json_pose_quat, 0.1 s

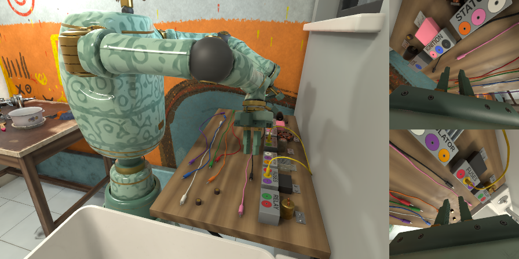R 483 -123 91, 2 -42 -91, 78 -56 27, 22. L 531 284 90, -4 38 -92, -84 -51 -17, 22. Base. Camera 431 -759 433, -18 90 -40, 98 20 0
{"right": {"position": [0.483, -0.123, 0.091], "rotation": [0.196, 0.878, 0.427, -0.085], "gripper": 0.022}, "left": {"position": [0.531, 0.284, 0.090], "rotation": [0.161, -0.861, 0.468, 0.113], "gripper": 0.022}, "base": [0.000, 0.000, 0.000]}

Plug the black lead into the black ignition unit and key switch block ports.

{"right": {"position": [0.488, -0.114, 0.080], "rotation": [0.230, 0.814, 0.503, -0.177]}, "left": {"position": [0.537, 0.316, 0.080], "rotation": [0.201, -0.816, 0.505, 0.196]}}
